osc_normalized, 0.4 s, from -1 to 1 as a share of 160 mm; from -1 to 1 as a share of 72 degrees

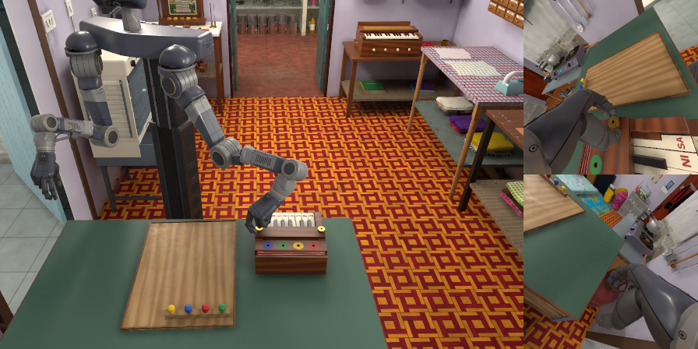R 440 -117 998, 0 0 -100, 86 50 0, 64, tips 15 7 125, 24 86 125, 6 86 125, -10 40 66, -22 39 59. L 267 604 943, 0 -2 -100, -77 64 -1, 27, tips 16 -26 124, 23 -68 126, 7 -68 126, -10 -42 56, -22 -41 51. Base. Camera 1244 1050 1890, -75 -34 -56, -41 91 0

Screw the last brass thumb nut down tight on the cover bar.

[-0.002, -0.002, 0.001, 0.000, 0.000, 0.000, -0.33, 0.000, 0.000, 0.000, 0.000, 0.000, 0.000, 0.000, 0.000, 0.000, 0.000, 0.000, 0.000, 0.000, 0.000, 0.000, 0.003, -0.002, 0.000, -0.002, 0.009, 0.599, 0.40, -0.007, 0.003, 0.006, 0.001, -0.008, 0.000, 0.000, 0.000, 0.000, 0.003, 0.010, 0.036, 0.003, 0.007, 0.036, 0.000, 0.000, 0.000]
